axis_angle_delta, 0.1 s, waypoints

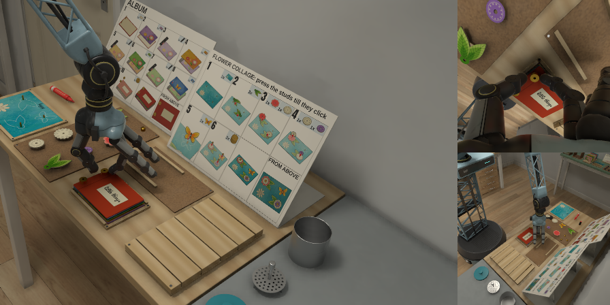R 752 41 872, 0 0 -100, 62 -79 0, 24, tips 0 -25 175, 30 124 158, 0 22 178, -30 124 158. Base. Camera 110 -757 1666, 67 45 -59, 61 -79 10

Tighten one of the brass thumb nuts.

position: 0.1 0.0 0.1; rotation: 0.00 0.00 1.00 40.1; gripper: 2.4; thumb: 0.0 0.0 0.0; index: 0.0 0.0 0.0; middle: 0.0 0.0 0.0; ring: 0.0 0.0 -0.1
base: -0.1 0.0 0.0
